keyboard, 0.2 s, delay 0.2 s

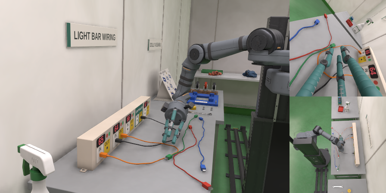R 114 385 1010, -26 39 -88, -11 -92 -38, 30. Base. Camera 442, 1 21 98, 100 -4 0

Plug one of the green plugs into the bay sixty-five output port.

> d1 s8 e3
